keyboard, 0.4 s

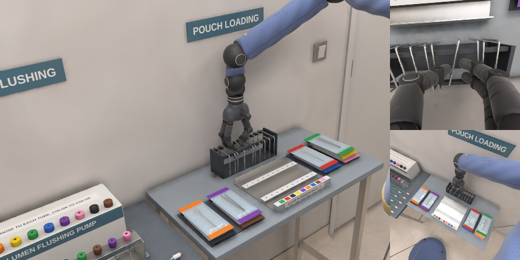R 117 755 1406, 1 100 -1, -89 0 -46, 18, tips 0 -19 176, 15 18 178, -15 25 180. Base. Camera 859, -3 44 90, 100 6 0

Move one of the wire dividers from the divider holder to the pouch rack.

> r1 s1 q6 z3 middle 0 -5 -1
